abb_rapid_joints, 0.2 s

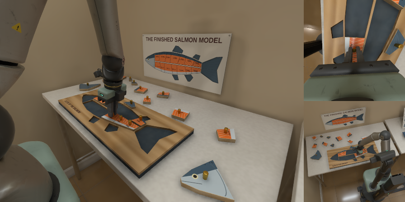R joints 6 28 36 128 -11 27 -68, 383 208 870, -5 18 -98, 97 25 0, 12. Torso joints 503. Base. Camera 108 -300 1172, 64 64 -42, 70 -71 -2
MoveAbsJ [5.5,27.8,35.6,128.0,-11.4,26.9,-68.0], vmax, fine, tool0;
g_MoveTo 11.7;
Set_torso [503.2];
Set_base [0.0,0.0,0.0];

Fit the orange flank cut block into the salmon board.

MoveAbsJ [5.5,27.9,35.5,128.2,-11.5,26.7,-68.0], vmax, fine, tool0;
g_MoveTo 24.7;
